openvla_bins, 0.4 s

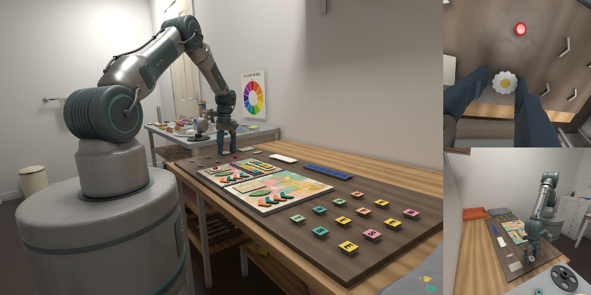R -1 20 1169, -8 99 15, -87 0 -48, 52. Camera 319, -7 -97 -23

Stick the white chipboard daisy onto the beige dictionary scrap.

128 128 128 128 128 128 112
